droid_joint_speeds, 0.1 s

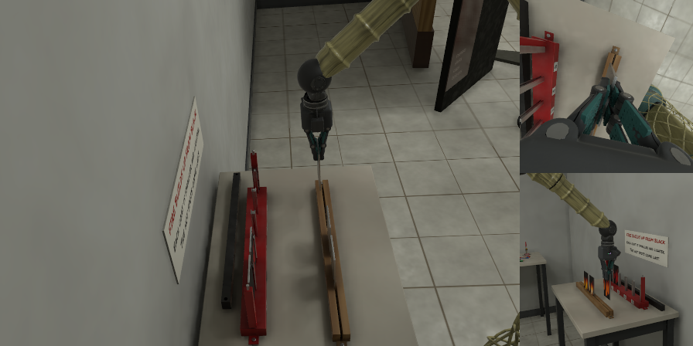R joints 141 20 15 100 -33 -51 99, 755 -261 189, -4 0 -100, -97 -24 4, 3. Torso joints 625. Base. Camera 578 829 1009, 24 -74 -63, -96 -25 -7

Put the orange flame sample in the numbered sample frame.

[0.01, -0.19, 0.13, -0.24, 0.17, -0.16, 0.02, 1.00, 0.000, 0.000, 0.000, 0.00]
